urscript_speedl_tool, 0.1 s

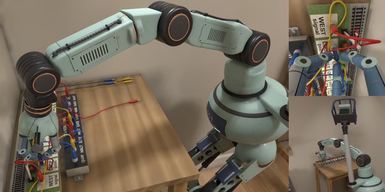R -278 523 518, -21 98 5, -94 -22 27, 18, tips 0 -17 147, 14 9 147, -15 8 146. Base. Camera 612, 0 55 83, 100 0 0

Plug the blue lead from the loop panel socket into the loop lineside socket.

speedl(in_tool([-0.002, -0.001, -0.004, 0.00, 0.00, 0.00]), a=5)
rq_move(224)
set_thumb([0.000, 0.000, 0.000])
set_index([0.000, 0.000, 0.000])
set_middle([0.000, 0.000, 0.000])
set_base([0.000, 0.000, 0.00])
